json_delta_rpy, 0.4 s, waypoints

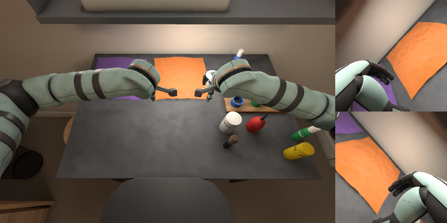R 484 -142 111, 0 0 -100, 100 1 0, 58, tips 13 4 104, 18 75 105, 3 74 105. L 486 50 112, 1 0 -100, -100 -1 -1, 58, tips 13 -4 104, 18 -75 105, 3 -74 105. Base. Head 0 52. Camera 157 -1 565, 47 0 -88, 0 -100 0

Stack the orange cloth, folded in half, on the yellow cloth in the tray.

{"right": {"position": {"x": 118.2, "y": -8.7, "z": -71.8}, "rotation": {"roll": 0.0, "pitch": 0.1, "yaw": 0.0}, "thumb": {"thumb_x": 0.4, "thumb_y": -0.5, "thumb_z": 0.1}, "index": {"index_x": 0.0, "index_y": 0.2, "index_z": 0.0}, "middle": {"middle_x": 0.0, "middle_y": 0.2, "middle_z": 0.0}}, "left": {"position": {"x": 117.0, "y": -8.8, "z": -72.4}, "rotation": {"roll": -0.1, "pitch": 0.5, "yaw": 0.3}, "thumb": {"thumb_x": 0.0, "thumb_y": 0.1, "thumb_z": 0.0}, "index": {"index_x": 0.0, "index_y": -0.2, "index_z": 0.0}, "middle": {"middle_x": 0.0, "middle_y": -0.2, "middle_z": 0.0}}, "base": {"forward": -0.1, "left": 0.0, "turn_left": 0.0}}
